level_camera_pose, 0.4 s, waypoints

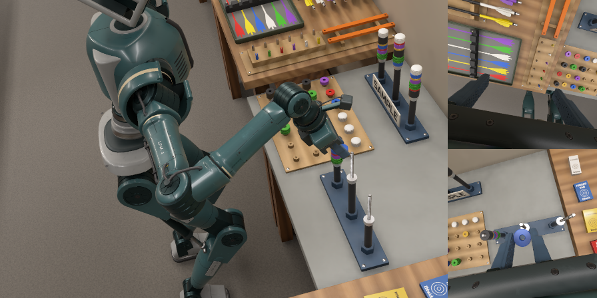R 113 987 912, 47 87 10, 21 0 -98, 28. L 27 873 1670, 0 100 0, 21 0 -98, 110. Base. Camera 2049, -11 72 69, 99 16 0
R528747478547587510521500402028 L507718668500600500521500402110 B500500500

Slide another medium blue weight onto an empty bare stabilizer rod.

R534749479547587510521500402016
